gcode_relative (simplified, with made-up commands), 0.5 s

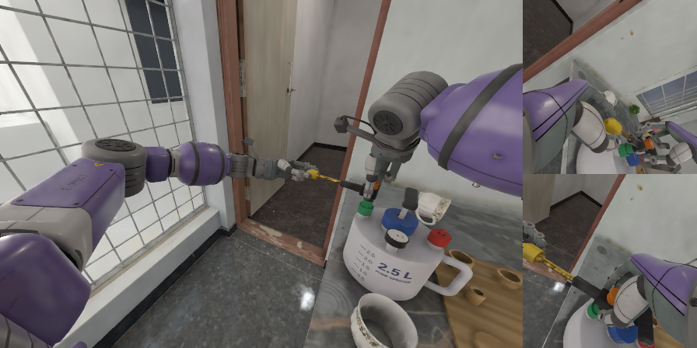R 629 91 219, 0 0 -100, 100 1 0, 35, tips 15 22 124, 24 73 125, 6 72 125, -10 40 66. L 629 242 209, 1 -100 1, -97 -1 23, 31, tips 15 -24 124, 24 -69 125, 6 -70 125, -10 -40 66. Base. Head 40 28. Camera 192 59 448, 68 57 -47, 64 -76 0

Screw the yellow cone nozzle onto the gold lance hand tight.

T1 G91 G1 X0.0 Y0.0 Z0.0 A0.0 B0.0 C0.0 S35.7
T2 G91 G1 X3.5 Y-1.0 Z-2.0 A-0.1 B-0.7 C0.0 S30.7
